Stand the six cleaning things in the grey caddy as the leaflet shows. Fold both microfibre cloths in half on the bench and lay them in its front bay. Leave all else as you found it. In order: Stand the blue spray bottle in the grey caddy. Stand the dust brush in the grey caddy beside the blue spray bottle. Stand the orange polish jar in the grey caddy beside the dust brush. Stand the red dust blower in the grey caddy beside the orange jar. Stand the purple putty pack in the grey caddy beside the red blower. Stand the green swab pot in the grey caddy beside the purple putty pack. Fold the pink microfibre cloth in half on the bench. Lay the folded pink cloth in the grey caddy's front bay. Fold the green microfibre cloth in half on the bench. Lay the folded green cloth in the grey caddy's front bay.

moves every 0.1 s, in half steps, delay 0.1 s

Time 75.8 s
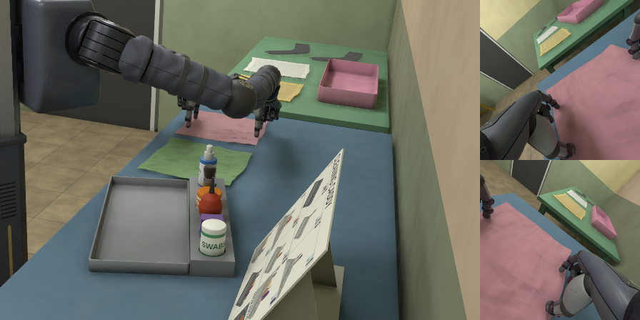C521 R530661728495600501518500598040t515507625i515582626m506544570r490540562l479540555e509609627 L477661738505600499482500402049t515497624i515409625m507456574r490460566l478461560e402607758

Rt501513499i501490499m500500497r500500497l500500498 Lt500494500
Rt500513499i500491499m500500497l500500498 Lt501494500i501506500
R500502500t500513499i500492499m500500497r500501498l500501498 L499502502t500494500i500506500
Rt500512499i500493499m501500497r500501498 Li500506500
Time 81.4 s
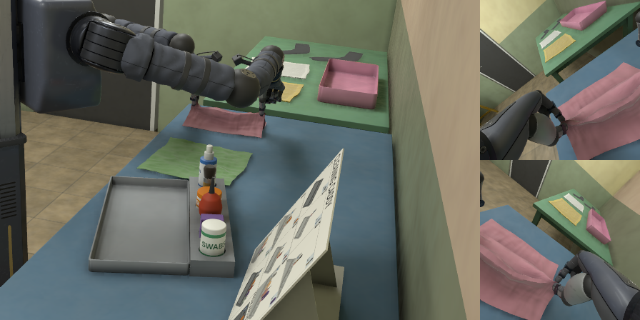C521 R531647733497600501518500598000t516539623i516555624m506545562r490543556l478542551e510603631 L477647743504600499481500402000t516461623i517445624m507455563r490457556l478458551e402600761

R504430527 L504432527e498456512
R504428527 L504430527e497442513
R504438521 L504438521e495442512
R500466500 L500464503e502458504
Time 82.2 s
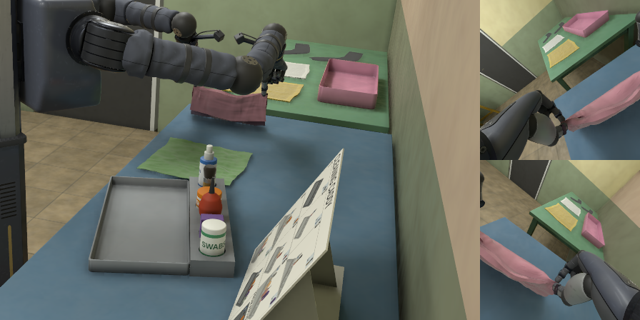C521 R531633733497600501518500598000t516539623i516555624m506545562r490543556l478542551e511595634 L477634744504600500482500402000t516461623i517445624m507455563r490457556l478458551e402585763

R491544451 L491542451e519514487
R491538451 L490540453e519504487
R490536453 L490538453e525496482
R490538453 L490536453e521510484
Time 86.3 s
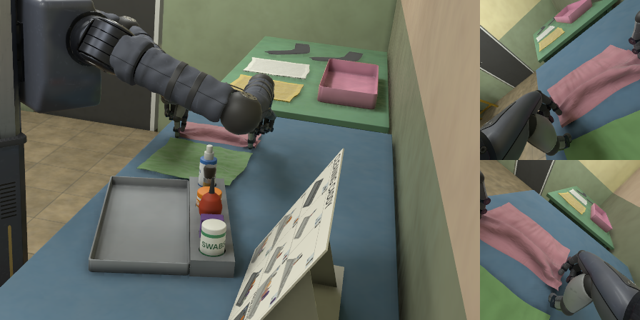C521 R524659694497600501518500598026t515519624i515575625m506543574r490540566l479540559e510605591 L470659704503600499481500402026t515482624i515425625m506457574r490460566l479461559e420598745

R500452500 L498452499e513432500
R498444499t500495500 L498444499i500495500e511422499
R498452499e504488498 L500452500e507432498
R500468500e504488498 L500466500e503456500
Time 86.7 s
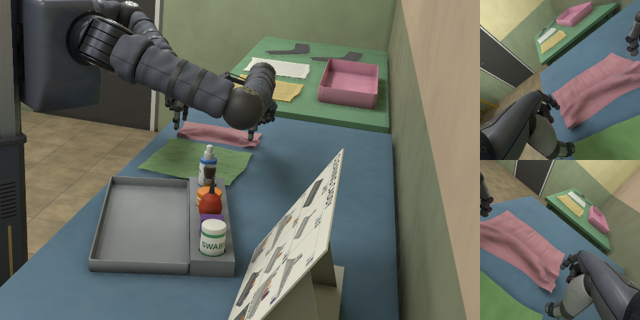C521 R524650694497600501518500598047t515504624i515590625m506543574r490540566l479540559e511602591 L470650704504600499481500402048t515496624i515410625m506457574r490460566l479461559e423585746

R500480500 L500480500e500476500
R500486500 L500488500
R500494500 L499492502
R500496500
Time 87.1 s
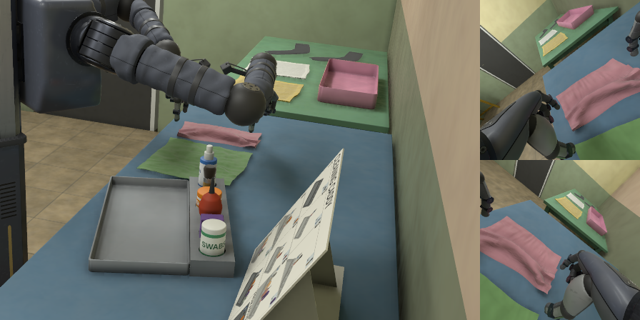C521 R524645694497600501518500598048t515503624i515590625m506543574r490540566l479540559e512600591 L470645704504600499481500402049t515497624i515410625m506457574r490460566l479461559e423578745

L500498500
hold
L500500500
hold
R500498500
R500486500
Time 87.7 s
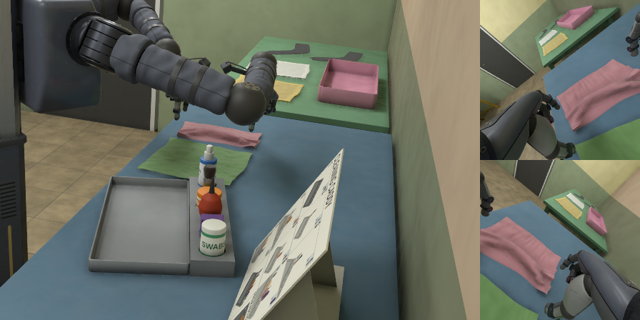C521 R524644694497600501518500598048t515503624i515590625m506543574r490540566l479540559e512600591 L470644704504600499481500402049t515497624i515410625m506457574r490460566l479461559e423578746

R499468502
R496442502503502500500
R491422505504502501500
R482412509508504499500
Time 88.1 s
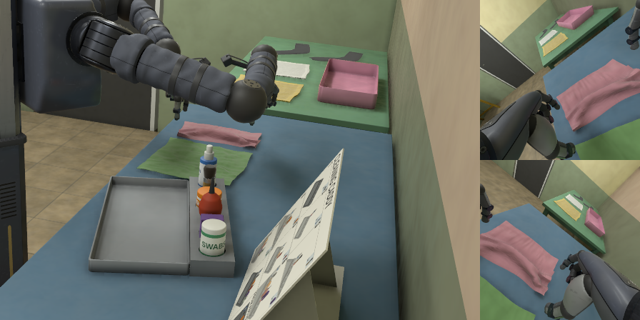C521 R524638694497600501519499598048t515503624i515590625m506543574r490540566l479540559e513598591 L470644704503600499481500402049t515497624i515410625m506457574r490460566l479461559e423578746

R476420511510506498500
R477442509508508499500
R482464509508506499500
R491484505
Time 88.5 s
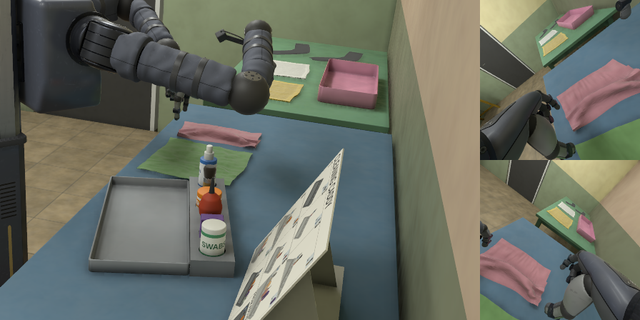C521 R519621696498600508523493597048t515503624i515590625m506543574r490540566l479540559e514594591 L470644704504600499481500402049t515497624i515410625m506457574r490460566l479461559e423578746

hold
hold
hold
B504500502
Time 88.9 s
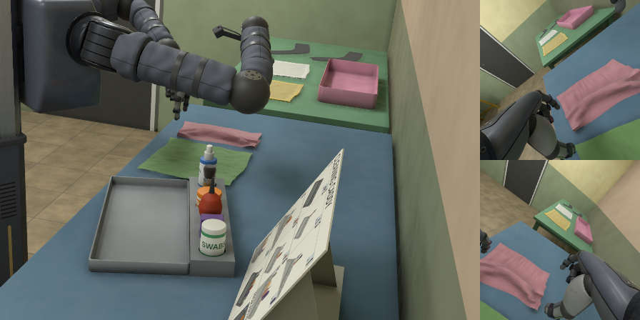C521 R518619697498599510524491597048t515503624i515590625m506543574r490540566l479540559e514593591 L470644704503600499481500402049t515497624i515410625m506457574r490460566l479461559e423578746

B516500507
B532500512
B545500510
B551500511
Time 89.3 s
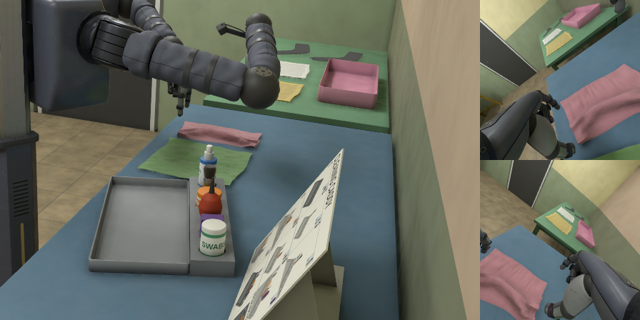C521 R521618709498599510519490598048t515503624i515590625m506543574r490540566l479540559e520593601 L473644714504600500486500401049t515497624i515410625m506457574r490460566l479461559e424578752

B549499512
B541499509
B527498505
B511498500
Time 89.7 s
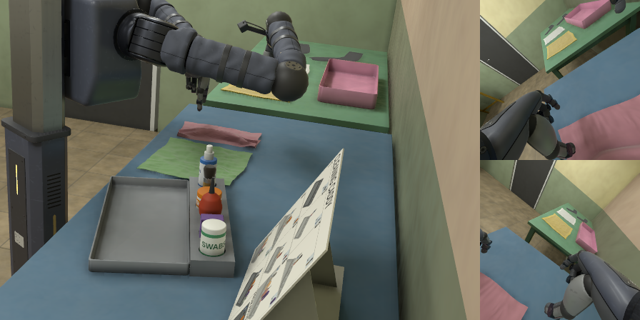C521 R533620731497600509514491599048t515503624i515590625m506543574r490540566l479540559e537593623 L484644733503600499491499400049t515497624i515410625m506457574r490460566l479461559e432578768

L495496493501500498500
L496496492
hold
hold
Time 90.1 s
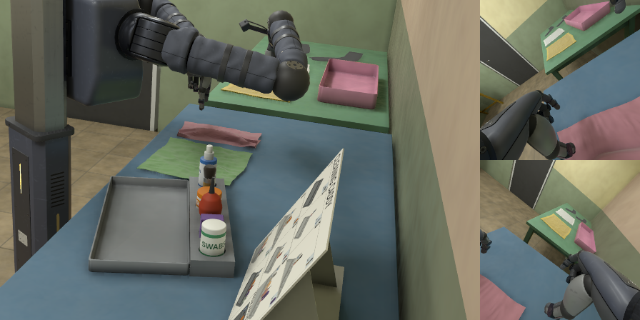C521 R534619729497599510515490598048t515503624i515590625m506543574r490540566l479540559e539593624 L485644732504600500490500400049t515497624i515410625m506457574r490460566l479461559e435578770

hold
hold
hold
hold
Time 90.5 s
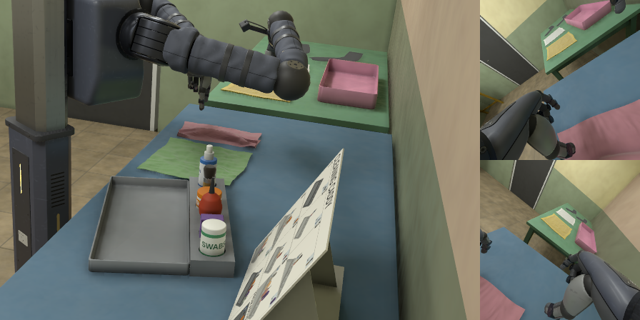C521 R534619731497599510515491599048t515503624i515590625m506543574r490540566l479540559e539593625 L485644733504600500491500400049t515497624i515410625m506457574r490460566l479461559e434578770

hold
R493500505503502500500 L494496511503502500500 B500500500
R484504507507504501500 L486490520507504498500
R481528508508504499500 L475484534514508496500
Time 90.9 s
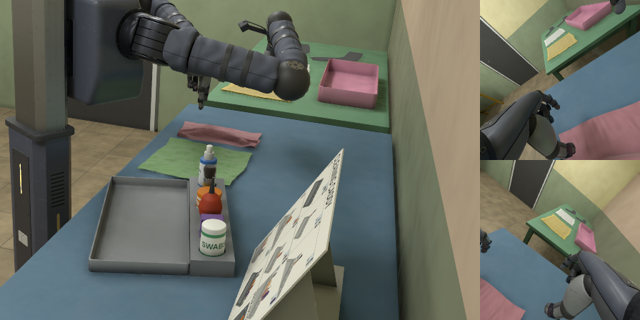C521 R533619731497599511516489598048t515503624i515590625m506543574r490540566l479540559e539593625 L484644734504600501490501401049t515497624i515410625m506457574r490460566l479461559e434578771

R484558507506504499500 L465482546518510497500
R488580505504502501500 L469494544517510498500
R493588505 L478512533513508497500
R497578500503500500500 L488520518
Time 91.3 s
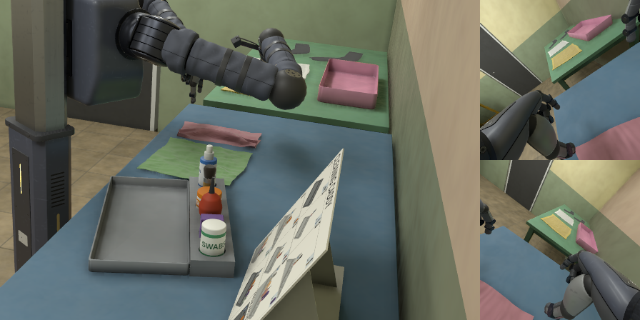C521 R529632733497599515517485597048t515503624i515590625m506543574r490540566l479540559e538599623 L478642743507599512483513402049t515497624i515410625m506457574r490460566l479461559e428574775

R498560499 L495520506503500500500e503506497
R500540500 L497516500
R500526500 L498510499
R500514500 L500506500
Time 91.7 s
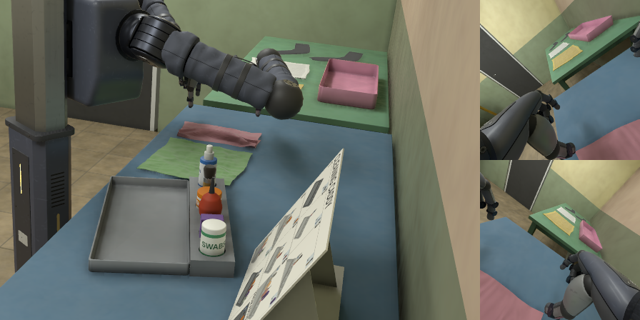C521 R529644733497599516518484597048t515503624i515590625m506543574r490540566l479540559e536604622 L477645745508599514483515403049t515497624i515410625m506457574r490460566l479461559e427575776

R498510499 L500504500
hold
R500502500
hold
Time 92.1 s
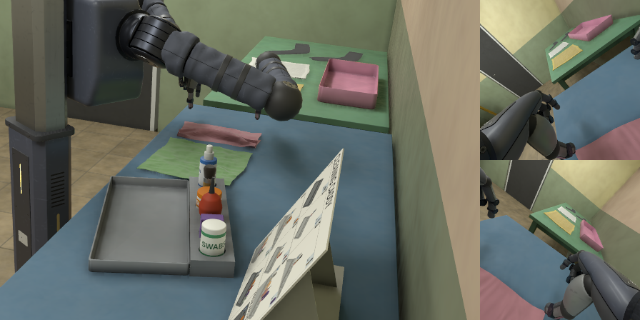C521 R529646733498599516517484597048t515503624i515590625m506543574r490540566l479540559e535605621 L477646745508599514483515403049t515497624i515410625m506457574r490460566l479461559e427576776

hold
hold
R499512502t500498500i500502500e500498500 L500512500t500502500i500498500
R500526500 L500526500
R500538500 L500538500
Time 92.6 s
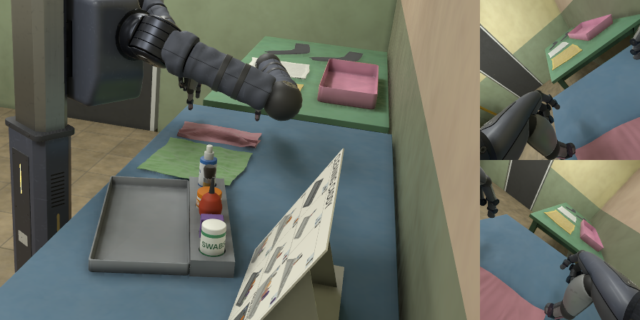C521 R529648733498599516517484597050t515502624i515591625m506543574r490540566l479540559e535605622 L477648745508599514482515403050t515498624i515409625m506457574r490460566l479461559e428576776

R500546500 L500544500
R498542499 L500542500
R500534500 L500536500
R500526500 L500526500
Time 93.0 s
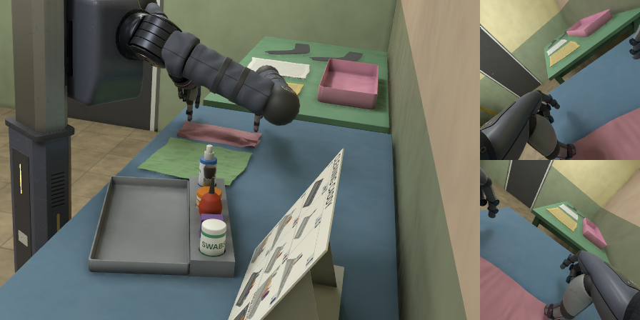C521 R529657733497599516517484597051t515502624i515592625m506543574r490540566l479540559e534608622 L477657745508599514482515403051t515498624i515408625m506457574r490460566l479461559e429582775

R500516500 L499516502e505506494
R500508500 L497508500
hold
R500506500 L500506500t499500501
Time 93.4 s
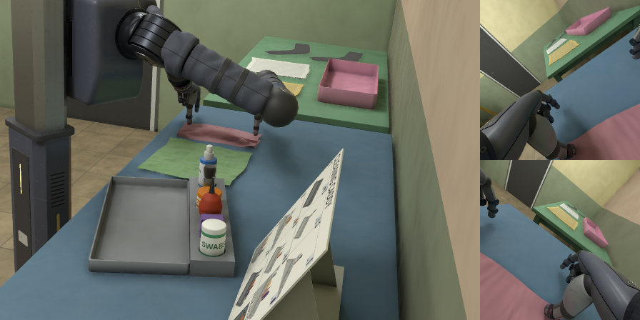C521 R529659733498599517517484597051t515502624i515592625m506543574r490540566l479540559e534610622 L477659745508599514483515403051t516498624i515408625m506457574r490460566l479461559e429583775

hold
Rt500500501
R501504508 L501504508
R505502519 L502504520t499501500
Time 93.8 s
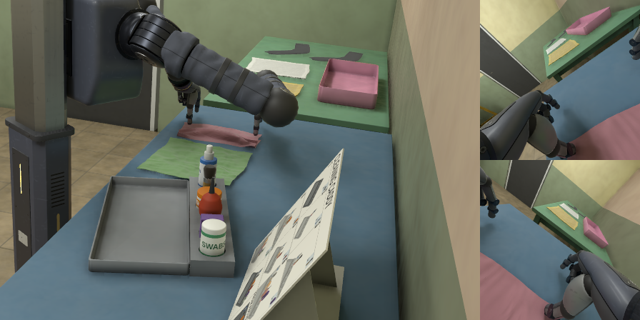C521 R529659733498599516517485597051t515501624i515592625m506543574r490540566l479540559e534610622 L477659745508599513483515403051t515498625i515408625m506457574r490460566l479461559e429583775

R508502535 L505504535
R509502549 L506502549
R510502554t500506500 L508502556503500500500t499494500
R510502554 L510502557t500493500e480484515
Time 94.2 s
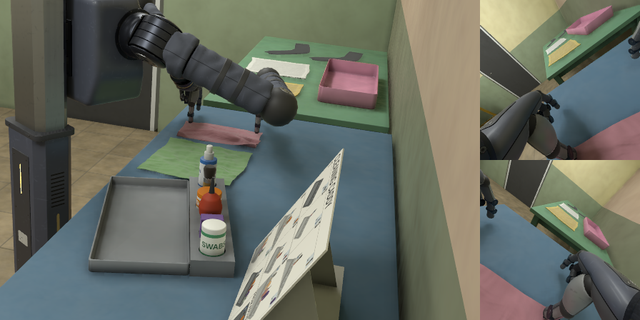C521 R531659741497599516517485597055t515497624i515592625m506543574r490540566l479540559e534611628 L478659752508599513482514403057t515504624i515408625m506457574r490460566l479461559e426582778

R510502554t500507500 L510502554t500491501
R510502554 L511502553t500491501
R511502553t499505501 L510502554
R511502553 L510502554t501492501
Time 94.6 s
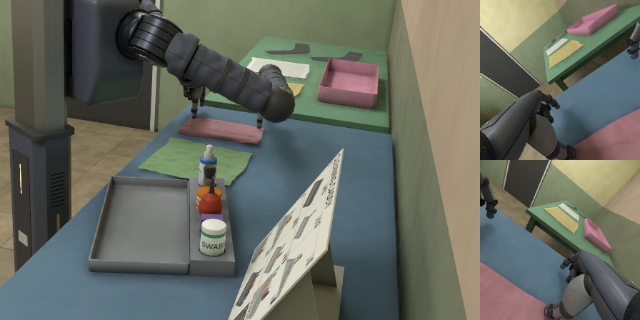C521 R533659752497599516517485597051t515501624i515592625m506543574r490540566l479540559e533613639 L480659763508599514482515403053t514500624i515408625m506457574r490460566l479461559e421580781

R510502554 L510502554
R508502553 L510502554t501493500e485492509
R511502553 L510504554e485488509
R511504553 L510504554e481494510
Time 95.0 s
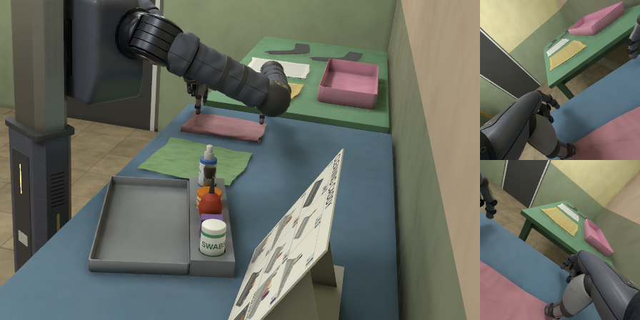C521 R535659763497599516517485597050t514503625i515592625m506543574r490540566l479540559e532613651 L482659774507599514482515403049t515496624i515408625m506457574r490460566l479461559e416578784

R511502553e489496551 L508502553e482500509
R511502553t501504500 L510502554t500494501e486496507
R509500552 L509500552e486496507
R507494542t501499500 L506494543t500497501e488494505
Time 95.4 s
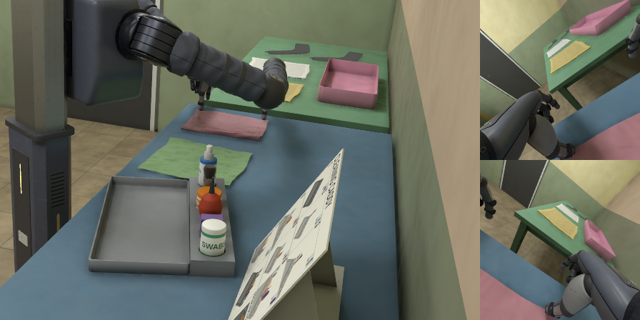C521 R537659774497599516517485597051t514502624i515592625m506543574r490540566l479540559e529612662 L484659784508599514482515403050t515497624i515408625m506457574r490460566l479461559e413577785

R506474528 L505474525500500500500
R502452507498502499500t500498500 L502452507497500500500t500503500
R496446473493500499500 L496448473494500501500t500504499
R490458443487500503500 L489458444487500503500
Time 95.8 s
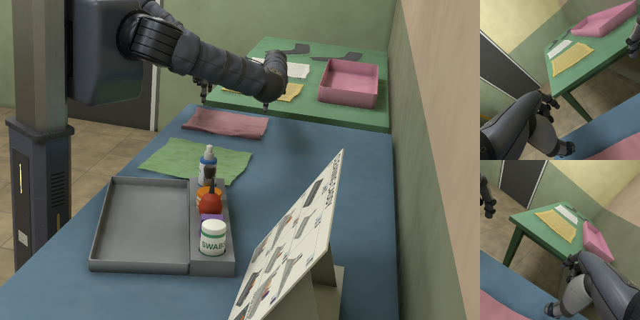C521 R538653779498599515518486597050t515503625i515592625m506543574r490540566l479540559e528609668 L485653789507599512483514402048t515495625i515408625m506457574r490460566l479461559e410574787

R488468433485500503500 L489466434485500503500
R489474437485500503500 L490474440485500503500t500501500e503480497
R491482451487500503500 L491482457490500502500
R494488467493500502500 L494488469493500502500
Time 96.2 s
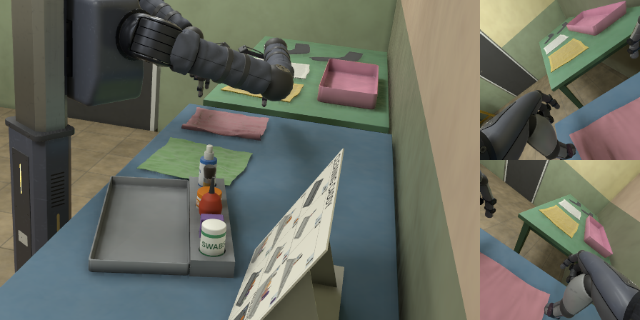C521 R535646765496600504518496598050t515502625i515592625m506543574r490540566l479540559e533605660 L482646775506600502482503402051t515498624i515408625m506457574r490460566l479461559e409570787

R495494481496500502500t500499500 L495494481494500501500
R498496490496500502500 L499496489
R499498494
R500498497 L500500497
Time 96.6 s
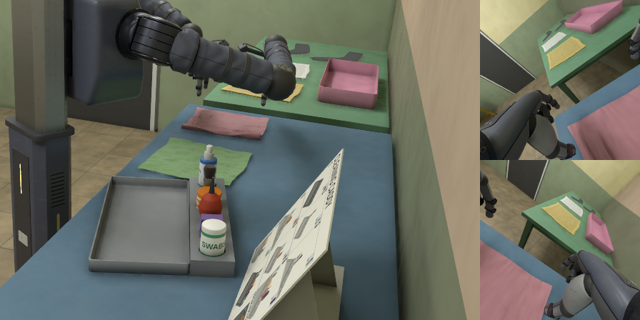C521 R534645761495600501518500598051t515502625i515592625m506543574r490540566l479540559e534603656 L482645772505600500482500402051t515498624i515408625m506457574r490460566l479461559e410568786

hold
hold
hold
R497498485t500501500i500496501 L497498485t500496500i500503500
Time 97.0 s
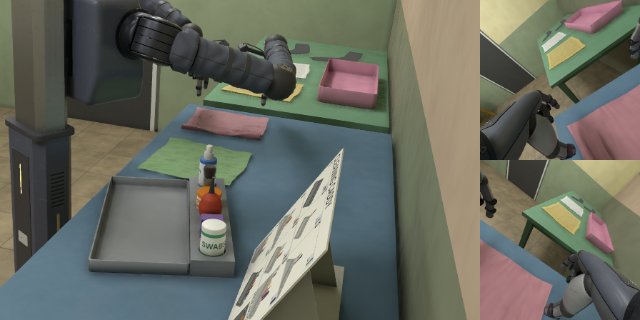C521 R534644760495600501518500598051t515502625i515592625m506543574r490540566l479540559e534603656 L481645771505600500482500402051t515498624i515408625m506457574r490460566l479461559e410568786

R494498464t500506501i500492501m500500498r500500498l500500499 L492496462499500502500t500491501i500508501m500500498r500500498l500499499
R492496431t500501500i500498500m500501500r500500499l500500501 L490494430t500496500i500503500m501500500r500500501l500500501
R488494407t500504500i500496500m500500499l500499500e515490412 L486492406t500502500i500499500m500500501r500500501l500500501e540496476
R485500405t500498499i500504499m500500501r500500501l500500501 L485500402e548500472
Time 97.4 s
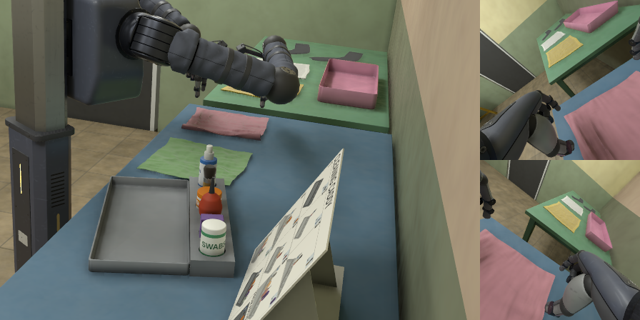C521 R533644750495600501518500598046t515505625i515587626m506544574r490540565l479539559e536603648 L480644761505600499482500402043t515493625i515413626m506457573r490460565l479461559e413569785

R486510419i500503500 L484508415500502500500e547508471
R492522450 L490522446i500499500
R496528479498500499500 L496528476
R498526493 L499526494
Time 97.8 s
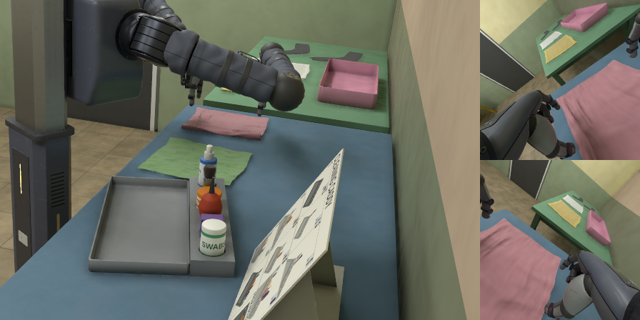C521 R531647735495600501518499598049t515503624i515590626m506543574r490540566l479539560e537602632 L477646745505600499481500402048t515497624i515410626m506457574r490460566l478461560e422570779

R498514499 L498516499
R498508499 L498508499
R500506500 L498504499
L500502500
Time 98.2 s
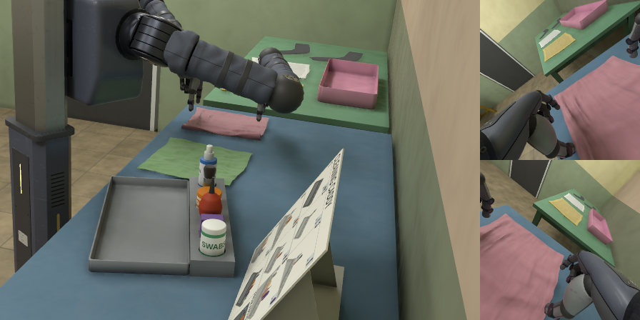C521 R531650735496600501518500598049t515503624i515590626m506543574r490540566l479539560e537604631 L477650745505600499481500402049t515497624i515410626m506457575r490460566l478461560e424573779

hold
hold
hold
R502508501t500499500i500502500 L503510503t500502500i500498500
R502520504500500503500 L507522504
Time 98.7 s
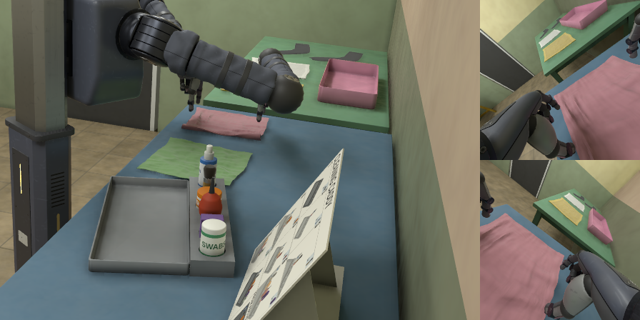C521 R531650735496600501518500598049t515503624i515590626m506543574r490540566l479539560e537604631 L477650745505600499481500402049t515497624i515410626m506457575r490460566l478461560e424573779

R503532505 L509532505500500497500
R503538505500500503500t500499500 L509538505
R502536501 L504536501
R500530500 L503530500e508516496
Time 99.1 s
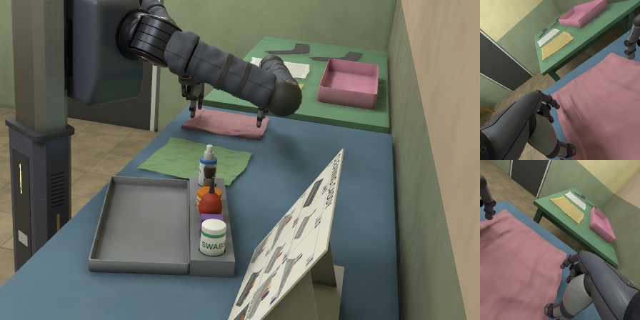C521 R531656736494600501518500598051t515502624i515592626m506543574r490540566l479539560e536606632 L479656746506600499481500402051t515498624i515408626m506457575r490460566l478461560e425577778

R500522500 L500522500e505508497
R500516500 L500516500
hold
hold
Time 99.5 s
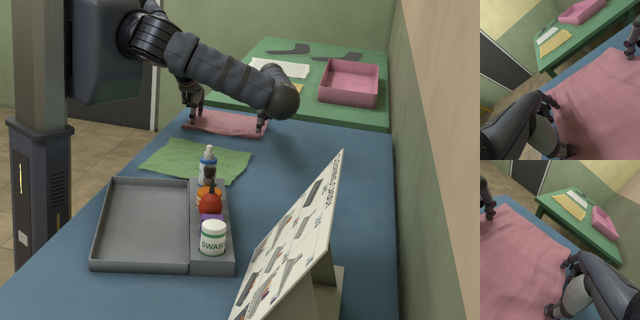C521 R531661736494600501518500598051t515502624i515592626m506543574r490540566l479539560e535608632 L479661746506600499481500402051t515498624i515408626m506457575r490460566l478461560e426580778

hold
R500504500
Rt500506500i500496500 Lt500495500i500504500
R500502500 L500504500
hold
Rt500506500i500495500 Lt500494500i500505500
Li500506500
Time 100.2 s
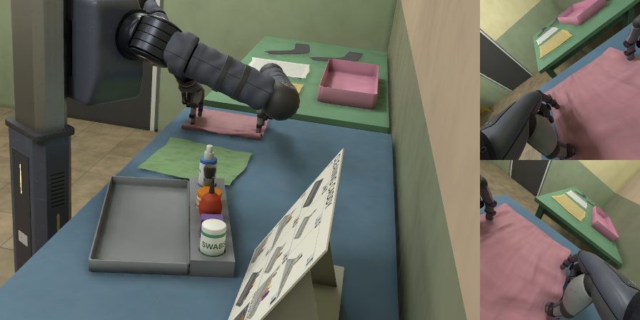C521 R531661736494600501518500598047t515505624i515591625m506543574r490540566l479539560e535609632 L479661746506600499481500402051t515498624i515408625m506457575r490460566l478461560e426580778

Rt500505500i500495500
Rt500505500i500495500 Lt500494500i500506500
Rt500505500i500494500 L499502502i500506500
Rt500505500 Lt500494500i500507500
Rt500505500i500494500 Lt500494500i500506500
R500502500i500494500 Lt500494500i500507500
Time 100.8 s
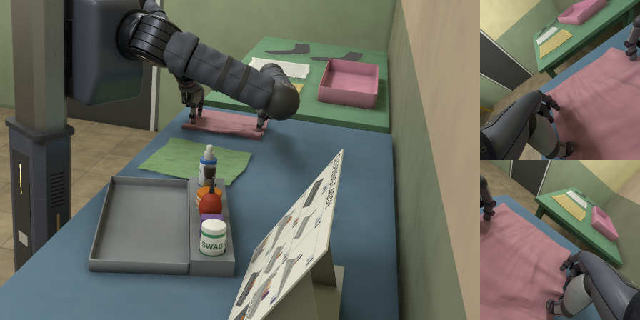C521 R531661736494600501518500598040t515509624i515586625m506543574r490540566l479539560e535608632 L479661746506600499481500402044t515494624i514414625m506457575r490460566l478461560e426580778

Rt500504500
Rt500499500i501495500 Lt500494500i501506500
Ri501495500 Li501506500
hold
Ri500495500 Lt500499500i500505500
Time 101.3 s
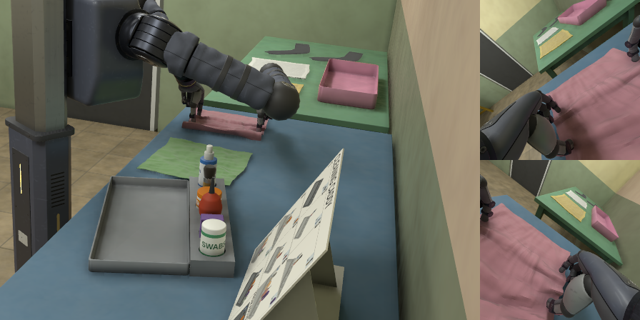C521 R531661736494600501518500598036t515511624i515581625m506543574r490540566l479539560e535608632 L479661746506600499481500402038t515490624i515419625m506457575r490460566l478461560e426580778

Ri500495500 Li500505500
Ri500495500 Li500505500
Ri500495500
Ri500495500 Lt501496500i501503500
Ri500495500 Lt501492500i501507500m500500498r500500498l501500498
Ri500495500 Lt501487500i502511499m500500497r500500497l501500497
Ri501495500 Lt500487500i501513499m500500497
Ri501494500 Lt500488499i501512499m500500497r500500497l501500497
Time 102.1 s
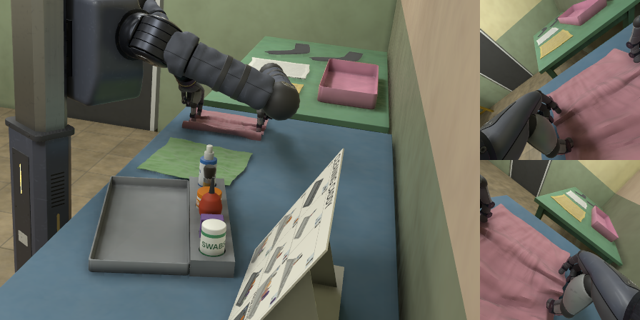C521 R531661736494600501518500598035t515510624i514577626m506543574r490540566l479539560e535608632 L479661746506600499481500402032t515487624i515424625m506457573r490460564l479461558e426580778

R501502498 Lt500488499i500508499m500500497r500500497
Ri500494500 Lt501487498i500506499m500500497l501500498
Ri500493499 L500502503t501488498i500506499m500500497r500500497l500500498
Lt501489498i501505499m500500497l500500498
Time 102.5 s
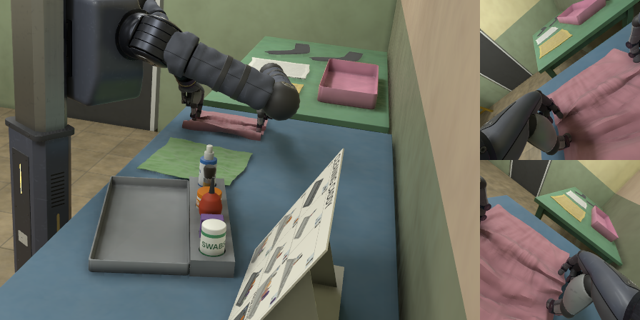C521 R531661736494600501518500598034t515510624i515574626m506543574r490540566l479539560e535608632 L479661745506600498481499402018t515479624i516436624m506457569r490460561l480461555e426580778

Ri500493499 Lt500492499i500505499m500500497r500499497l500500498
Ri500495500 Lt500494499i500505499m500500497l500499498
Ri500495500 Lm500499498r500499498
Ri500494500 Lt500496500i501504500m500499498
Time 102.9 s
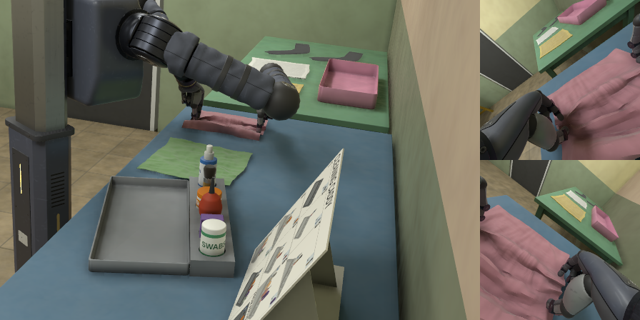C521 R531661736494600501518500598032t515510624i515571626m506543574r490540566l479539560e535608632 L479661746506600499481500402004t516468622i516442623m506457565r490459558l479461553e426580778

Ri501493499 Lr499499499l500499499
Ri501492499 Lt499497500i500504500m500499499
Ri501493499 Lt500496499i500505499r500499499l500499499
Lt500495499i500506498r500499499
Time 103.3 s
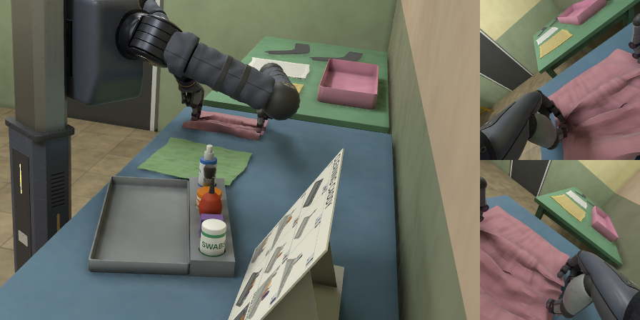C521 R531661736494600501518500598030t515510624i515567626m506543574r490540566l479539560e535608632 L479661746506600499481500402000t516465622i517444623m506456563r490458557l478459551e426580778

Ri500495500
Ri500495500 Lr500499499l500499500
Ri501494500 Lt500496499i501506499
Ri501492499
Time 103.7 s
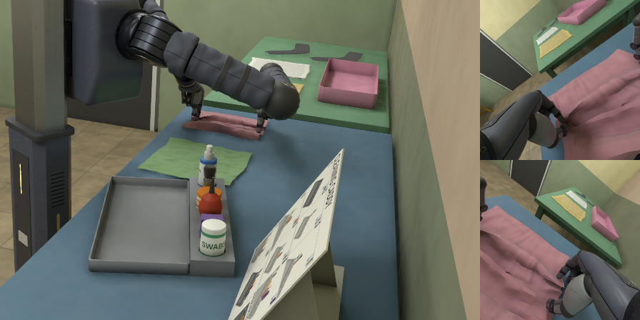C521 R531661736494600501518500598029t515510624i515564626m506543574r490540566l479539560e535608632 L479661746506600499481500402000t516463622i517445623m506455562r490457556l478458551e426580778

Rt500506500i501494498 Lt500495499
Rt500511500i501490497m500500498r500500498l500500499 Li501506498
Rt501515499i502488496m500500497r500500497l501500497 Lt500494499i501507498
Rt501513499m500500497
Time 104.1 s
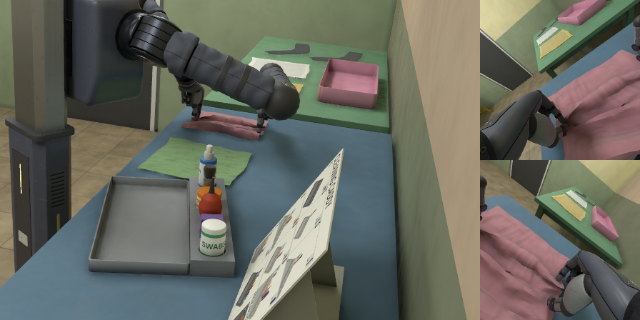C521 R531661736494600501518500598020t515515624i516556624m506544573r490540565l478539559e535608632 L479661746506600499481500402000t516462623i517446624m506455562r490457556l478458551e426580778

Rt500512498i501493498m500500497r500500497l501501497 Lt500494498
Rt500509498i500495499m500500497r500500497 Lt500493498i501509497
Rt500507499m500500497l500500498
Rt500505500i501496500m500500497r500500497l500500498
